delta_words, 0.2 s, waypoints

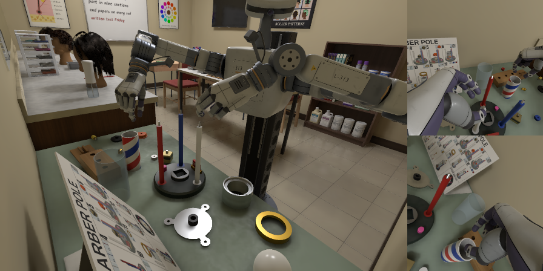R -213 256 659, -1 100 -2, -21 -2 -98, 15, tips 15 25 124, 16 68 125, 6 43 74, -10 40 66, -22 39 59. L 20 182 545, -42 75 51, 77 0 64, 29, tips 15 -24 125, 23 -68 126, 6 -68 125, -10 -40 66, -21 -39 60. Base. Camera 470, 2 44 90, 100 -5 0

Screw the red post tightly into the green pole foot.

R left 32 down 21 away 43 ccw 8 tipleft 1 open 1t500500500i500500500m500500500r500500500l500500500 L left 15 down 15 away 14 tipaway 2 tipleft 2 close 1t500499500i500500500m500500500r500500500l500500500
